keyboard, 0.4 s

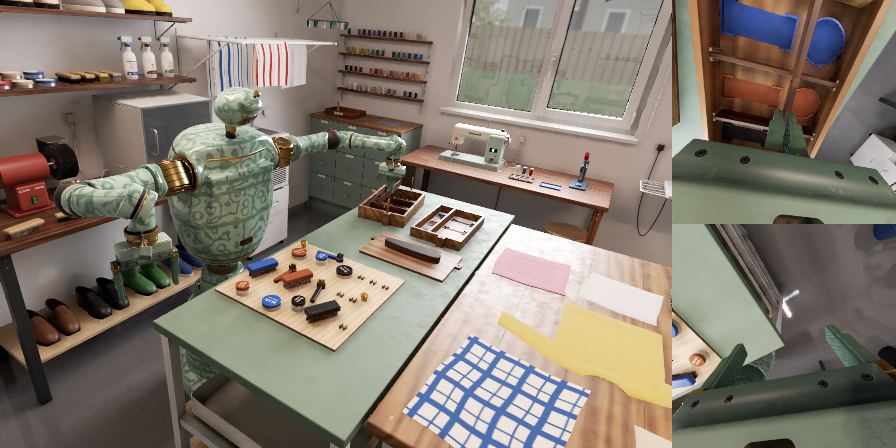R -398 582 844, 1 100 0, -77 0 -64, 110. L 290 666 1826, 1 100 0, -90 1 44, 5. Base. Camera 757, 3 42 91, 100 -7 0

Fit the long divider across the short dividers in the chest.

L> d1 f6 s1 k1 j1 x5
